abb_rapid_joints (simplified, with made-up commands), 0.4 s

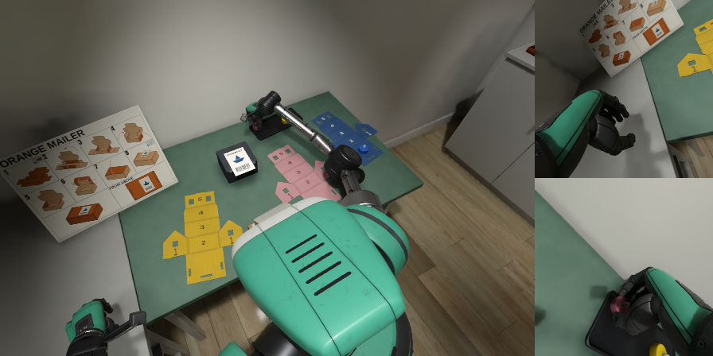R joints 88 50 -45 63 47 -70 16, 736 -469 25, 2 -10 -99, 97 -24 4, 29, tips 15 24 124, 21 67 125, 4 69 125, -13 62 122, -28 64 109. L joints 67 115 -35 135 92 -46 29, 478 327 106, 13 -2 -99, -98 14 -13, 30, tips 15 -25 124, 21 -69 125, 4 -69 125, -12 -70 122, -28 -72 109. Torso joints 87. Base. Camera 91 170 861, 40 -44 -80, -75 -66 -2
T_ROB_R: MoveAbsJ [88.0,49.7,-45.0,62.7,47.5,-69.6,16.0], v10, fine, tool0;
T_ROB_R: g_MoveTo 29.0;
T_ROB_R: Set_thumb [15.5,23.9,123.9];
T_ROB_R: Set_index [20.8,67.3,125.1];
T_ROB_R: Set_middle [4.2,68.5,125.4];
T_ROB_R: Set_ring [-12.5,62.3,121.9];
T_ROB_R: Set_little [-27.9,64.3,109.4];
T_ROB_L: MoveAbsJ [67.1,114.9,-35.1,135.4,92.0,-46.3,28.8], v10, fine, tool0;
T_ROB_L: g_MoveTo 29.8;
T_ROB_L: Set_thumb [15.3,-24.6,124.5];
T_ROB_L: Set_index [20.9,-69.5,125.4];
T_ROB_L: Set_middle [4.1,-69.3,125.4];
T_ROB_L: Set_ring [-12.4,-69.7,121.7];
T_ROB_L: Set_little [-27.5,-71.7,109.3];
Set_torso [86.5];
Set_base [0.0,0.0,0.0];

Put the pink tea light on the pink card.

T_ROB_R: MoveAbsJ [92.2,49.9,-46.6,62.2,48.8,-72.1,15.4], v80, fine, tool0;
T_ROB_R: g_MoveTo 13.3;
T_ROB_R: Set_thumb [15.5,32.8,122.7];
T_ROB_R: Set_index [21.0,62.1,124.2];
T_ROB_R: Set_middle [4.2,62.5,123.4];
T_ROB_R: Set_ring [-12.5,62.1,122.0];
T_ROB_R: Set_little [-27.8,64.1,109.4];
T_ROB_L: MoveAbsJ [67.2,114.9,-35.0,135.4,92.1,-46.4,28.8], v10, fine, tool0;
T_ROB_L: g_MoveTo 29.6;
T_ROB_L: Set_index [20.9,-69.7,125.4];
T_ROB_L: Set_middle [4.1,-69.2,125.4];
T_ROB_L: Set_ring [-12.4,-69.6,121.7];
T_ROB_L: Set_little [-27.4,-71.6,109.3];
Set_base [-0.1,0.0,0.0];
